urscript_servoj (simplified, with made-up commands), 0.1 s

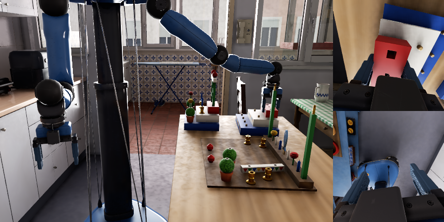R joints 0 8 101 0 -109 0, 480 -215 119, 0 0 -100, 0 -100 0, 94. L joints 85 47 36 0 -83 -109, 127 816 111, -1 0 -100, -41 -91 0, 60. Torso joints 783. Base. Camera 1295 -93 495, -93 26 -27, 27 96 0
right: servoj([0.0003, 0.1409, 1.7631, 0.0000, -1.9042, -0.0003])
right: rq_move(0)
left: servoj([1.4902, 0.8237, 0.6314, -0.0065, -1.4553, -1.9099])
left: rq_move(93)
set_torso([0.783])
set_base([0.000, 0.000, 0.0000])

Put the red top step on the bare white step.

left: servoj([1.4888, 0.8296, 0.6059, -0.0105, -1.4344, -1.9061])
left: rq_move(120)
set_base([0.000, 0.000, 0.0002])
